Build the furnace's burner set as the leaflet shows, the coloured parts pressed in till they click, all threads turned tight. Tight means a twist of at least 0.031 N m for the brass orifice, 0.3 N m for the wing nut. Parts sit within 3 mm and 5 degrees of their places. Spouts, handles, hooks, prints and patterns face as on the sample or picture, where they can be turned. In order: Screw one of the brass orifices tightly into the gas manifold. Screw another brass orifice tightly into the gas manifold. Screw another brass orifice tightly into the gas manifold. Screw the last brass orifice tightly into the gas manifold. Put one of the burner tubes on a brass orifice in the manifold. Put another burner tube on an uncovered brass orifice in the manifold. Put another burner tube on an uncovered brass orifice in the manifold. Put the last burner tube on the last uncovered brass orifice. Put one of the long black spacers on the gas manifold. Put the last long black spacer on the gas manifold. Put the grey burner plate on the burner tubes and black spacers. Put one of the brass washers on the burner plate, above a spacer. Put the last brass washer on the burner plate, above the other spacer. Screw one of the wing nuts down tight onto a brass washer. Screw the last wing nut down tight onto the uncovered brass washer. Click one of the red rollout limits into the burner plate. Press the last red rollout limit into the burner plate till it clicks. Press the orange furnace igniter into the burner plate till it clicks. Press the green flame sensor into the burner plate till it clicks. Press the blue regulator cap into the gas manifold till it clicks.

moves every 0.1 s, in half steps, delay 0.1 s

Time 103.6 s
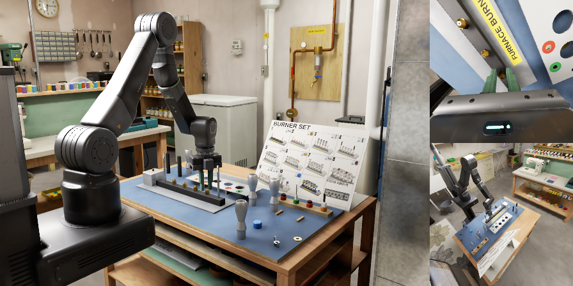C513 R489617562500600500594500535020e455476535

R508500478
R509500489
R507500498
hold
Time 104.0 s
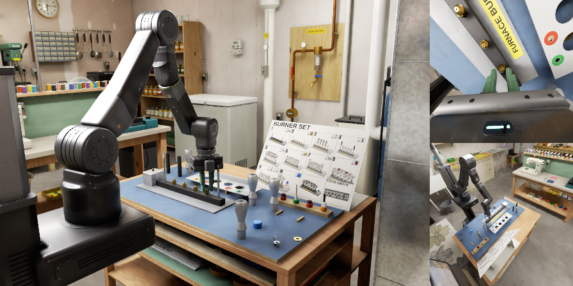C513 R490617558500600500594500535020e456475533

R500498500
hold
R500498500500492500504
R496498505500454500500
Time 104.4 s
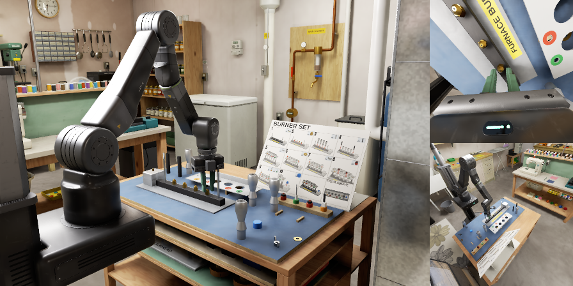C513 R491617558500600500593500536020e457476533

R494498510500414500500
R493500508500394500500
R497502500500390500500
R500508497500390500500
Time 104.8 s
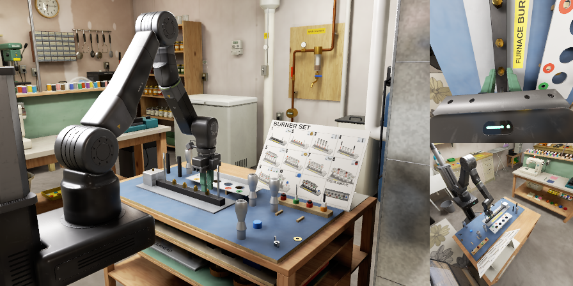C513 R490617560500600500553500585024e456476534

R500514497500398500500
R498512499500436500500
hold
hold
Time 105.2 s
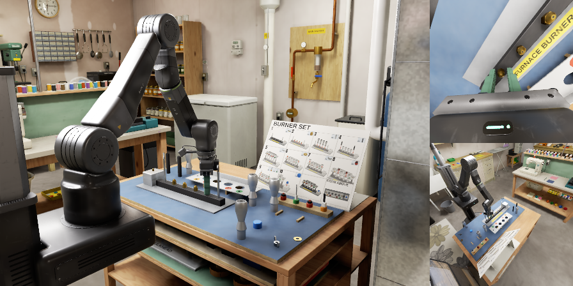C513 R490619560500600499496501600024e457478536

hold
R500498500503500500487
hold
R500498497500500500500
hold
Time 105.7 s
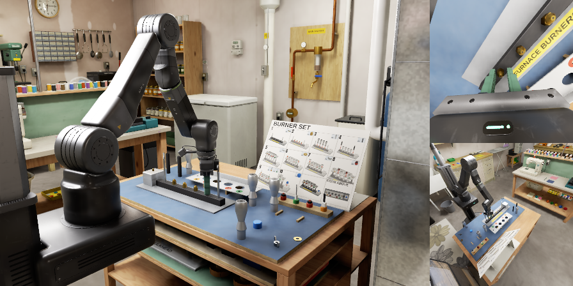C513 R490619560500600500496500600024e457477536

hold
hold
R500500500500518500500
R500500500500546500496
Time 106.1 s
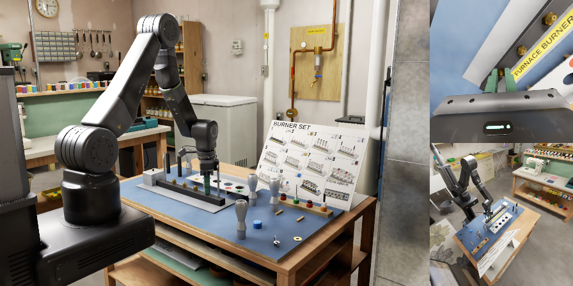C513 R490619560500600500498500600014e457477536

R500500500500550500500
R498500499500530500500
hold
R497500500
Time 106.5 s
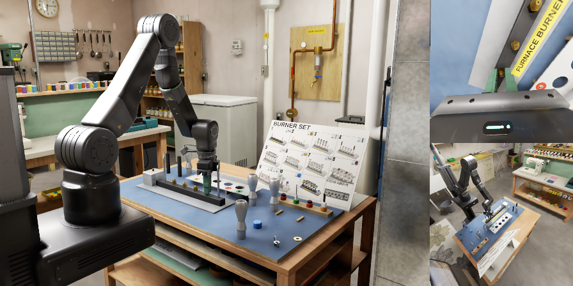C513 R490619560500600500522500597015e457477536

hold
R497500500500504500534
hold
hold
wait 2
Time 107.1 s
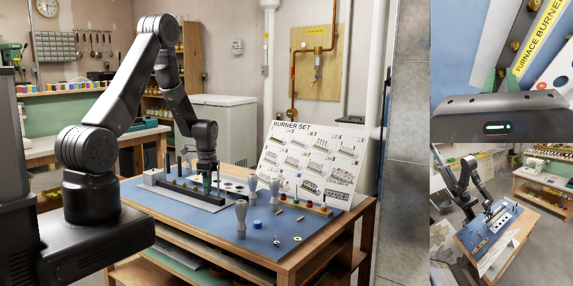C513 R490619560500600499523501597032e457477536

hold
R500488497
R500472497
R500448497
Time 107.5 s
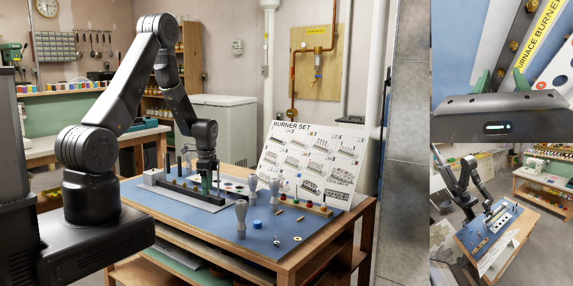C513 R490617560500600499524501597049e456477535

R501426498
R505412497
R512404495
R524406494500502500500
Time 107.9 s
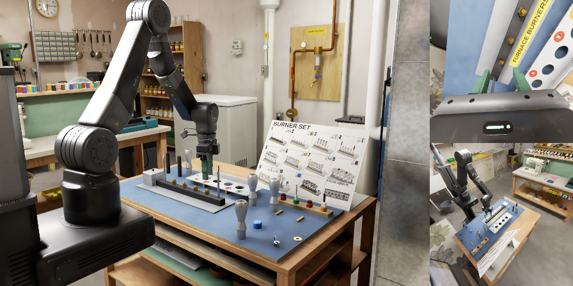C513 R492598560500600500524500597049e450465523

R538412493
R552428489
R564446484500502500500
R577470481
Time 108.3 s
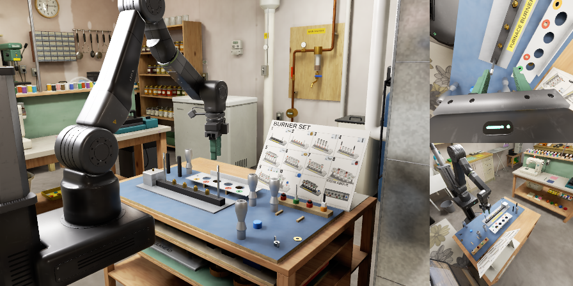C513 R503582557500600500526500597049e450461514

R586492479500504500500
R591514480
R588532481500502500500
R577544481500502500500
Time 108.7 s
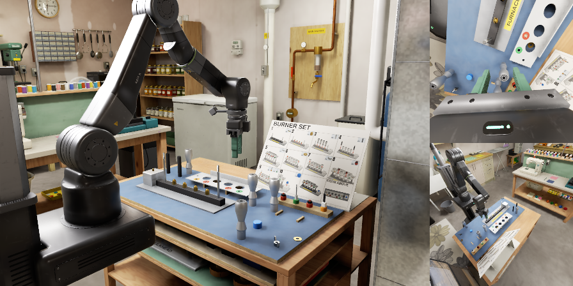C513 R520583554499600500527500596049e459464515

R560548486501502498500
R538542490
R517534496
R504522498
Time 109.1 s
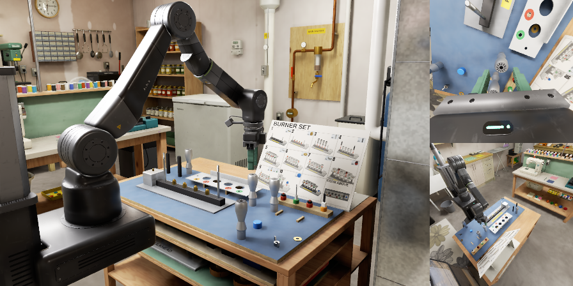C513 R531593551499600500528500596049e470472518

hold
hold
R497498500
hold
hold
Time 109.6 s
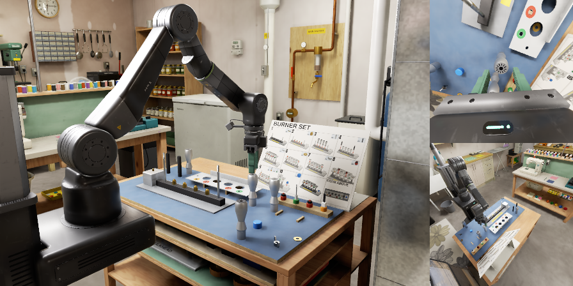C513 R532595551500600500528500596049e472474519

hold
R497500500
hold
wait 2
R496506499500506500500
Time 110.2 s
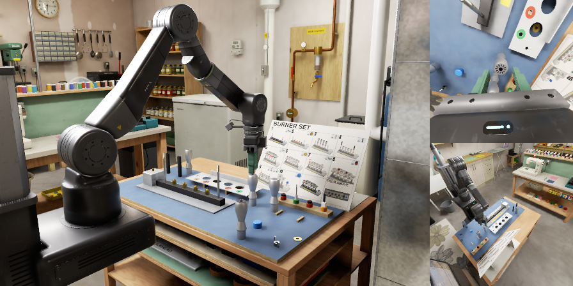C513 R531596552500600500528500596049e472474519

R494516498500510500500
R494526498
R497532497500504500500
R498538499
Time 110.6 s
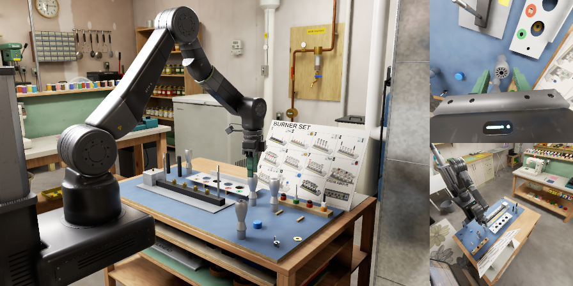C513 R531601551500600500533500594049e473476521

R498540499
R498538499
R498528499
R498516499
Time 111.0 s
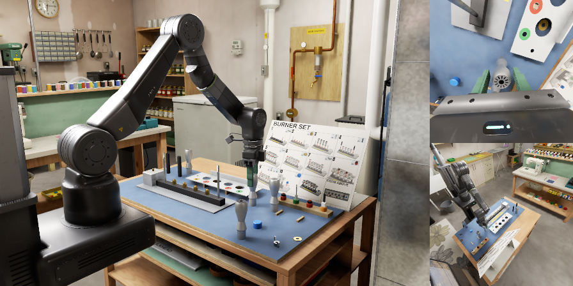C513 R531609551500600500534500594049e476481524

hold
hold
hold
R498498499500500500482
hold
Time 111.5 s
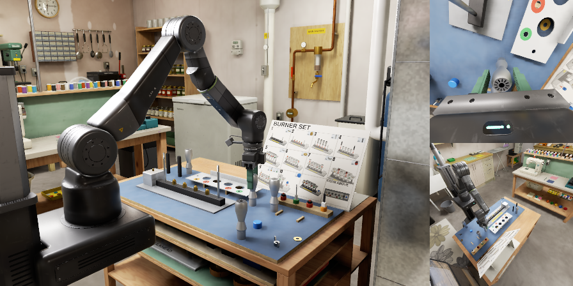C513 R531610551500600500534500594049e477481524

hold
hold
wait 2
R498488499
R497470500
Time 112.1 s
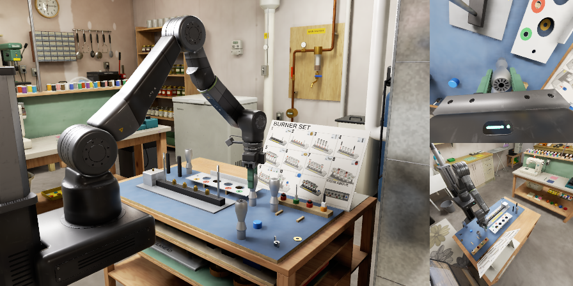C513 R531609551500600500534500594035e476481524

R493446502
R485422503
R476408503500504500500
R466404505500506500500
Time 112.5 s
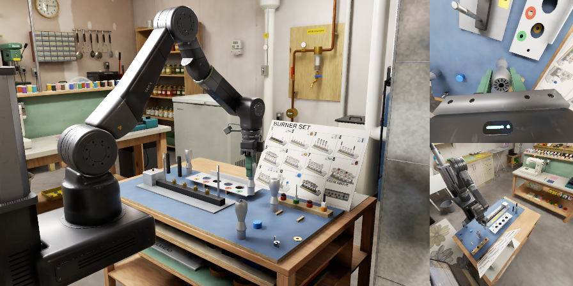C513 R528594552500600500535500594035e469472518

R455408509500506500500
R446412511500506500500
R434418512500508500500
R426428515500510500500
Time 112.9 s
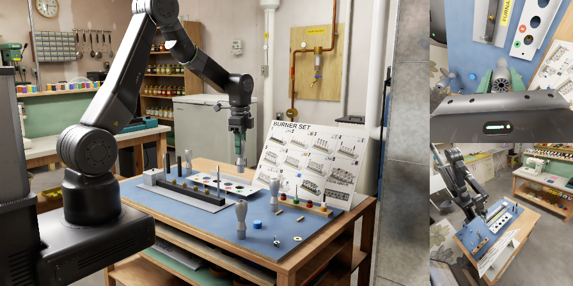C513 R517575554500600500540499592035e455461511

R420446516499512502500
R423468516499512502500
R427494514500510500500
R436520513500508500500
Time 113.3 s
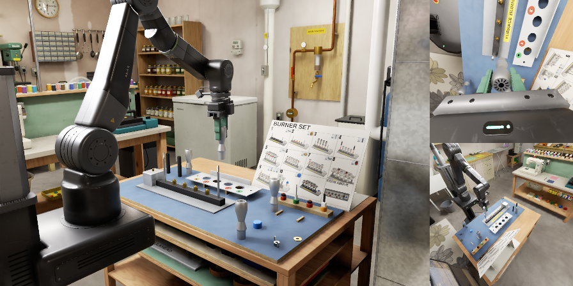C513 R500568558500600500547500588035e444456507

R447548510502508501500
R459576507502506501500
R473588503500504500500
R485586503
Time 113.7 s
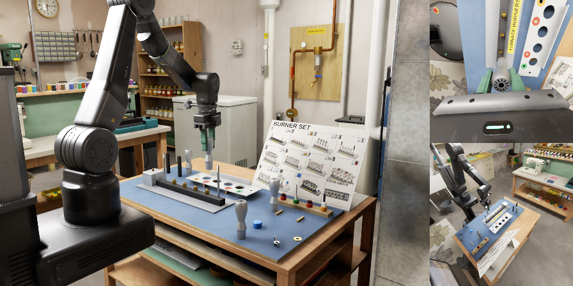C513 R491580560500600500551500586035e443457511

R492570501
R497550497
R498528496
R498510499
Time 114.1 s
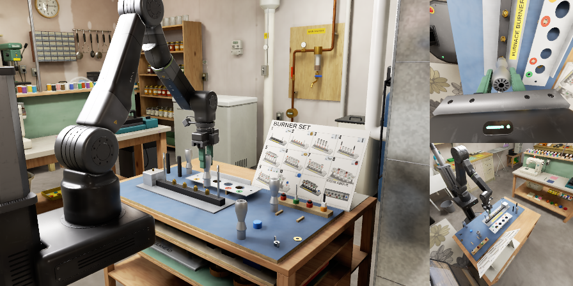C513 R490595560500600500552500586035e447463520

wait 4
R500498497
hold
R500498497
hold
hold
R500506497
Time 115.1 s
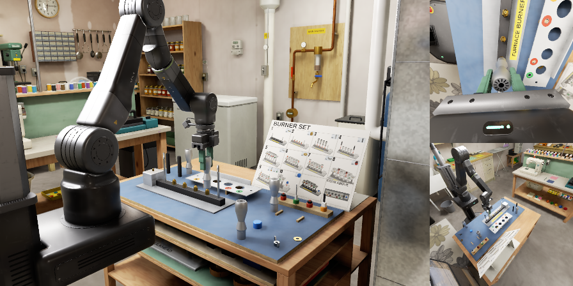C513 R490595560500600500551500586035e448464521

R498514496
R497516497
R498512499
R498506499
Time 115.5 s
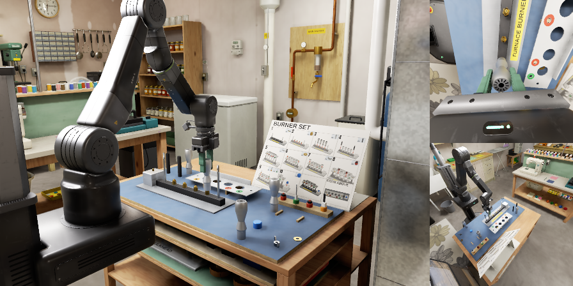C513 R490598560500600500552500586035e449465523

R497504497
hold
R498498496
R501498496
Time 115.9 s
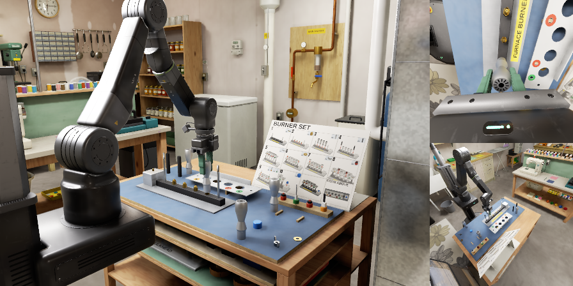C513 R490599560500600500551500586035e449465524

R502498494
R504498498
R504498501
R500498503
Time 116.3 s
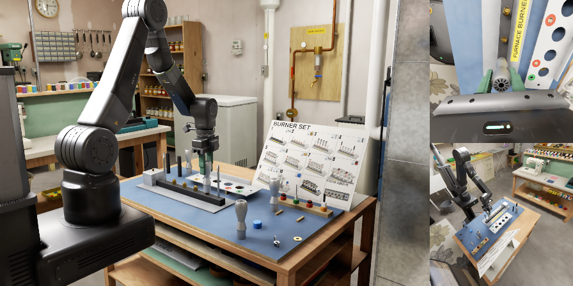C513 R490599560500600500551500586035e450465523

R497498503
R497500500
R498502496
R498506496
